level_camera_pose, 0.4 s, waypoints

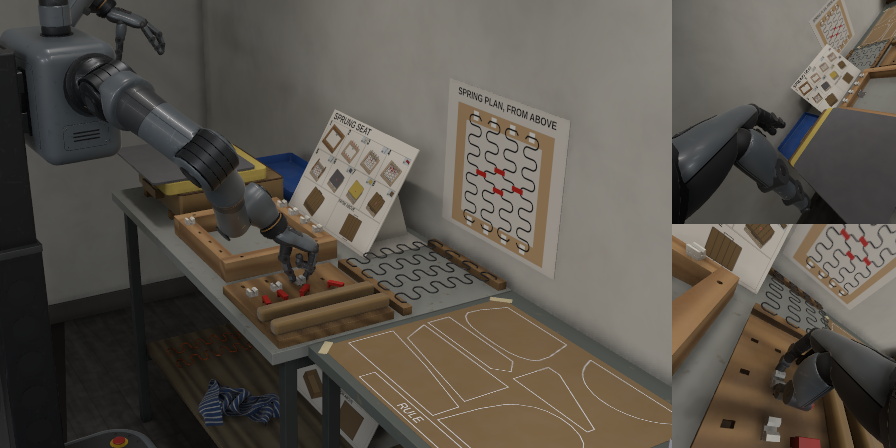R -73 937 1979, 0 100 0, 97 0 23, 6, tips 15 30 123, 25 61 125, 6 44 64, -13 42 57. L -539 568 2629, 17 98 3, -98 18 -7, 96, tips 17 13 122, 29 -106 123, 6 -107 125, -18 -107 121. Base. Camera 960, 0 38 93, 100 -1 0
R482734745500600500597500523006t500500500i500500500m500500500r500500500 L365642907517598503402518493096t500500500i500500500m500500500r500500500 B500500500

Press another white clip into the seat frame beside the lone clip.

R476721750501600499597500523000t505523492i498475489m500501499r500501499 L365642907517599503402517492096
